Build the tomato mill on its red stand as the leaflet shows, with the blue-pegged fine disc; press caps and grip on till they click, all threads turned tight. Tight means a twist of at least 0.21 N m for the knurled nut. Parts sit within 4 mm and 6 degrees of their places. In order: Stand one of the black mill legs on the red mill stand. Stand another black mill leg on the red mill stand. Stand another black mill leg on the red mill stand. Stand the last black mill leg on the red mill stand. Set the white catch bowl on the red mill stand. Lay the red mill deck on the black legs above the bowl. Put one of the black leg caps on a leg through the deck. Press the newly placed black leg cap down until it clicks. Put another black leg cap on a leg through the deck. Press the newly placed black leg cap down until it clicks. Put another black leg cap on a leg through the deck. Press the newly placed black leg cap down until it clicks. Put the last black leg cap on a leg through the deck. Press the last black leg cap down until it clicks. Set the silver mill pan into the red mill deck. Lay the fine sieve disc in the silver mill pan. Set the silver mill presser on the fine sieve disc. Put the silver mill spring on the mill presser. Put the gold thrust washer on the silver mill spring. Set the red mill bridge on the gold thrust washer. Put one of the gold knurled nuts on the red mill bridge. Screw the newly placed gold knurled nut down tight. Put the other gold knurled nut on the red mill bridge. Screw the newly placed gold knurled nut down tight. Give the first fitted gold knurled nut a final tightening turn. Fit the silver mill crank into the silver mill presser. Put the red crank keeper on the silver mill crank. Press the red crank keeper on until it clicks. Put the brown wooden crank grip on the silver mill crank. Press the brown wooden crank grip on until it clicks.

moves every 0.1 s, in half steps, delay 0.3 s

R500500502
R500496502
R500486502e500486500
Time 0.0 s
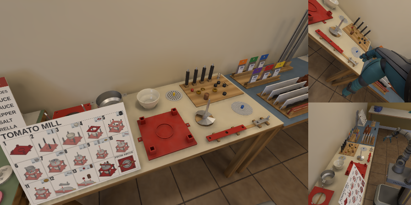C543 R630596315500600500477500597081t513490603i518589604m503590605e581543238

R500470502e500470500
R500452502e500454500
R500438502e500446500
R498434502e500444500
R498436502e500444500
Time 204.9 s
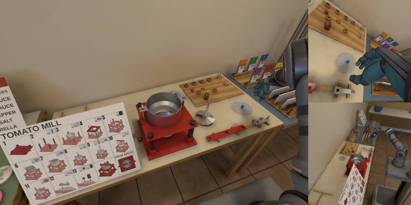C543 R618623380497599488515512598028t513519604i517559605m504559605e572538307

R502586562514508496500e516582533
R502568549511506497500
R502550539509504497500
R500530525
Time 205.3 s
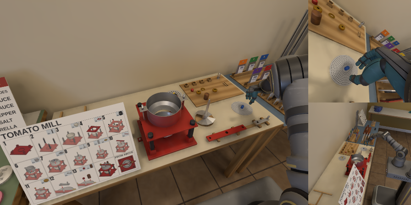C543 R619638391499600496519504598028t513519604i517559605m504559605e576551314

R500514513
hold
hold
hold
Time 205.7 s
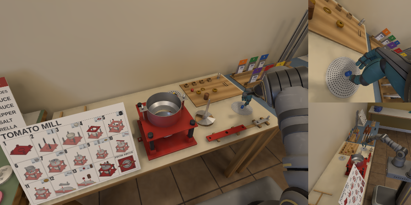C543 R619645396500600500521500598028t513519604i517559605m504559605e577558316

hold
R502516501
R502534501
R502546501
R500544500
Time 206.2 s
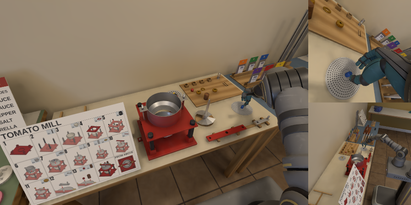C543 R619645396500600500521500598028t513519604i517559605m504559605e577558316

R500532500
R500520500
hold
hold
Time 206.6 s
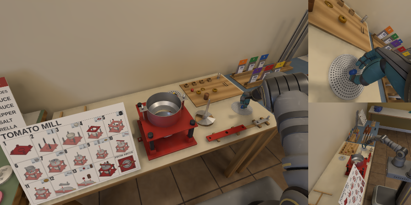C543 R620652396500600500521500598028t513519604i517559605m504559605e579563317

hold
R500500500
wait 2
Rt500506501i501496501m500496501
hold
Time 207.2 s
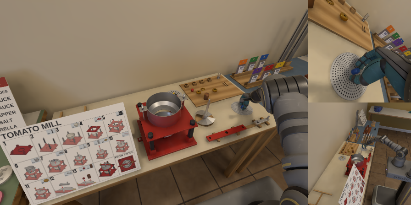C543 R620654396500600500521500598028t513519604i517559605m504559605e579564317

Rt500507501m500496501
Rt501509499i500496500m500495500
Ri500496500m500494499
Rt501508498i500496500m500494499
Rt500504500i500496500m500495499
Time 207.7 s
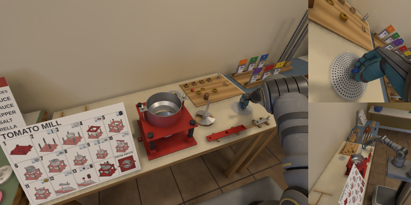C543 R620654396500600500521500598016t513526606i518555606m504555607e579564317

Rt500506499i499496500
Rt500507498i499496499m500496499
Rt499507498i499494499m500495498
Rm500494498
Rt498506498m500494497
